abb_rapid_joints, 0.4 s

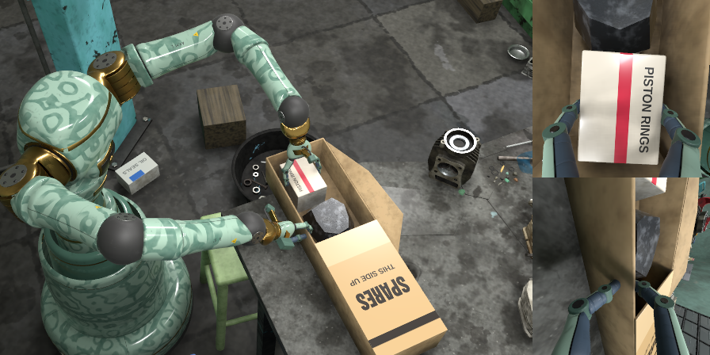R joints 121 17 -130 81 103 -13 18, 584 26 75, 54 54 -64, 45 46 77, 4, tips 0 -6 96, 0 9 97. L joints 120 45 -115 88 104 -59 83, 527 173 69, 26 -22 -94, -70 -71 -3, 69, tips 0 40 97, 0 -40 97. Torso joints 204. Camera 716 -621 1181, -19 55 -81, 93 36 2
T_ROB_R: MoveAbsJ [121.4,16.7,-130.4,80.5,102.8,-12.6,17.9], vmax, fine, tool0;
T_ROB_R: g_MoveTo 4.5;
T_ROB_R: Set_thumb [0.0,-6.2,95.7];
T_ROB_R: Set_index [0.0,9.2,96.6];
T_ROB_L: MoveAbsJ [119.6,45.3,-115.2,87.8,104.4,-59.0,83.1], vmax, fine, tool0;
T_ROB_L: g_MoveTo 69.3;
T_ROB_L: Set_thumb [0.0,40.3,97.0];
T_ROB_L: Set_index [0.0,-39.9,97.2];
Set_torso [204.0];

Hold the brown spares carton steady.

T_ROB_R: MoveAbsJ [121.4,16.7,-130.6,80.6,102.6,-12.2,18.1], vmax, fine, tool0;
T_ROB_R: g_MoveTo 0.0;
T_ROB_R: Set_thumb [0.0,3.2,90.4];
T_ROB_R: Set_index [0.0,-7.8,87.9];
T_ROB_L: MoveAbsJ [119.6,45.3,-115.2,87.8,104.4,-59.1,83.2], vmax, fine, tool0;
T_ROB_L: g_MoveTo 81.7;
T_ROB_L: Set_thumb [0.0,46.4,96.8];
T_ROB_L: Set_index [0.0,-45.7,96.8];
